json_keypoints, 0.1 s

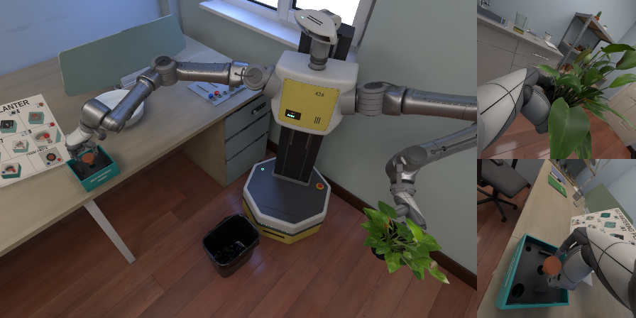R 599 -778 857, -10 -10 -99, 72 -70 0, 26, tips 14 20 134, 17 76 136, 7 49 67, -11 46 60. L 619 334 982, 78 -45 -43, -50 -87 0, 71, tips 12 -9 134, 25 -99 137, 8 -92 135, -11 -47 60. Base. Camera 1065 53 1681, -62 -23 -75, -36 93 1
{"right": {"points": [610.9, -766.3, 975.6, 582.7, -762.4, 856.8, 615.5, -794.3, 856.8], "thumb": [13.6, 20.3, 134.0], "index": [17.3, 75.6, 135.5], "middle": [6.9, 48.9, 67.4], "ring": [-10.8, 46.2, 60.1]}, "left": {"points": [525.4, 387.6, 1033.9, 596.5, 294.3, 981.9, 641.8, 373.3, 981.8], "thumb": [11.7, -8.7, 134.0], "index": [24.9, -99.4, 137.4], "middle": [7.8, -92.5, 135.4], "ring": [-10.7, -47.0, 60.2]}, "base": [0.0, 0.0, 0.000]}

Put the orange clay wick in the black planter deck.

{"right": {"points": [610.7, -766.4, 975.9, 588.0, -767.7, 857.1, 610.1, -789.1, 857.1], "thumb": [12.6, 34.3, 131.8], "index": [18.3, 61.5, 132.5], "middle": [6.9, 48.1, 68.0], "ring": [-10.8, 45.4, 60.7]}, "left": {"points": [525.0, 387.6, 1034.5, 599.9, 300.9, 982.4, 637.7, 366.9, 982.5], "thumb": [8.7, -23.7, 133.0], "index": [24.9, -99.6, 137.4], "middle": [8.0, -78.4, 132.3]}, "base": [0.2, -0.3, 0.000]}
